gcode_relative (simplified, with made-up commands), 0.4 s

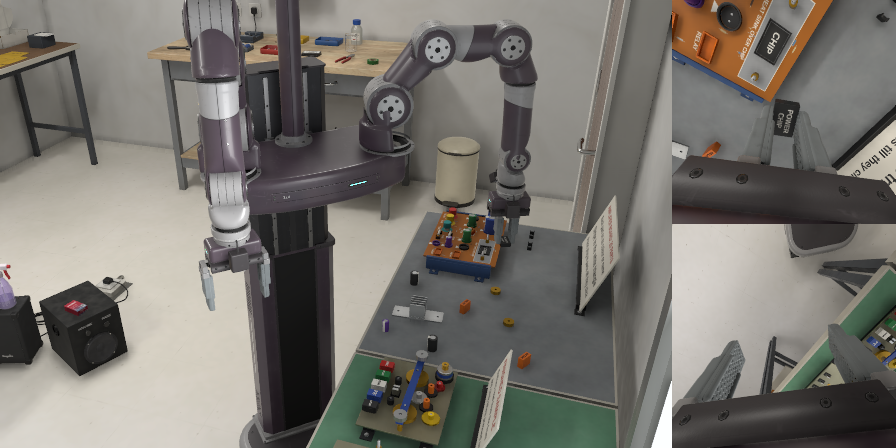R 320 -260 245, 0 0 -100, 0 100 0, 94. L 174 476 116, 0 0 -100, 38 92 0, 25. Base. Camera 1322 -490 938, -81 35 -47, 40 91 -1

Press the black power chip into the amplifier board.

T1 G91 G1 X-0.4 Y0.0 Z0.1
T2 G91 G1 X-61.5 Y0.1 Z-29.9 A-0.4 B0.1 C-17.3 S14.9
